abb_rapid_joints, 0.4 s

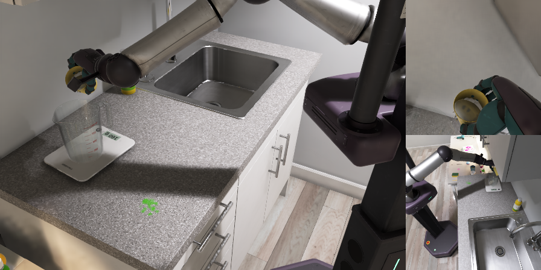R joints -65 69 26 56 66 -60 -67, 383 706 1142, 53 22 -82, 73 37 58, 54, tips 15 11 125, 21 81 125, 4 80 125, -12 74 122, -28 76 109. Torso joints 882. Camera -606 659 1642, 78 -23 -59, -28 -96 1
MoveAbsJ [-65.2,69.0,26.3,56.2,66.0,-60.3,-67.1], vmax, fine, tool0;
g_MoveTo 54.3;
Set_thumb [14.9,11.1,124.6];
Set_index [21.0,80.6,125.5];
Set_middle [3.9,80.2,125.3];
Set_ring [-12.4,73.9,121.7];
Set_little [-27.6,76.2,109.2];
Set_torso [881.5];

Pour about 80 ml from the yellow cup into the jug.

MoveAbsJ [-68.7,72.0,22.6,53.8,62.6,-64.4,-69.0], vmax, fine, tool0;
g_MoveTo 39.7;
Set_thumb [15.9,29.1,122.6];
Set_index [20.7,69.8,124.4];
Set_middle [4.3,75.0,124.4];
Set_ring [-12.5,74.2,121.7];
Set_little [-27.5,76.0,109.2];
